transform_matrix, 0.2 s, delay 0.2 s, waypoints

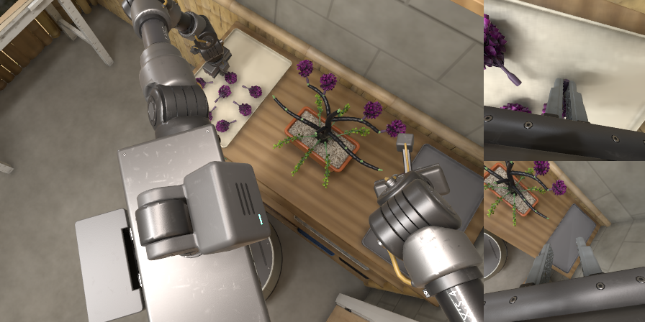R 479 8 1293, 47 28 -84, 88 -6 48, 36. L 217 667 768, 14 11 -98, 79 58 18, 7. Base. Camera 136 -67 1983, 4 28 -96, 96 -27 -4
right matrix: -0.083 0.877 0.473 0.479 0.959 -0.059 0.278 0.008 0.272 0.477 -0.836 1.293; gripper: 0.036
left matrix: -0.591 0.794 0.142 0.217 0.807 0.580 0.110 0.667 0.005 0.179 -0.984 0.768; gripper: 0.007
base: 0.000 0.000 0.000

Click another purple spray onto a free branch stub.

right matrix: -0.084 0.878 0.472 0.479 0.958 -0.059 0.281 0.008 0.274 0.475 -0.836 1.293
left matrix: -0.591 0.794 0.142 0.223 0.807 0.581 0.111 0.645 0.006 0.180 -0.984 0.812; gripper: 0.000
